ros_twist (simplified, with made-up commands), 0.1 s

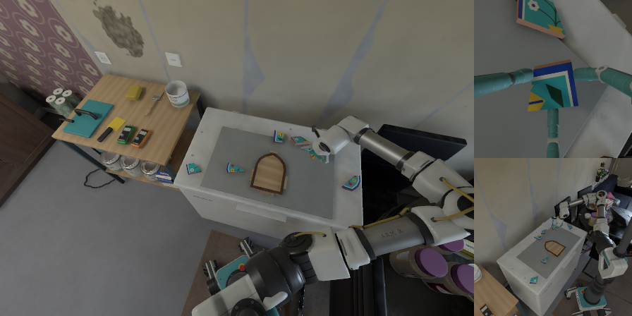R 374 -611 96, 26 -34 -90, -57 -81 14, 54, tips 0 -33 199, 29 17 199, -29 17 199. Base. Camera 122 -42 932, 42 -22 -88, -47 -88 0

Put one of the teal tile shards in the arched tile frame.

twist: {linear: {x: 0.010, y: 0.218, z: 0.022}, angular: {x: -0.47, y: 0.44, z: 1.44}}
gripper: {position: 0.039}
thumb: {thumb_x: 0.000, thumb_y: 0.000, thumb_z: 0.000}
index: {index_x: 0.000, index_y: 0.000, index_z: 0.000}
middle: {middle_x: 0.000, middle_y: 0.000, middle_z: 0.000}
cmd_vel: {linear: {x: 0.000, y: 0.000}, angular: {z: 0.00}}
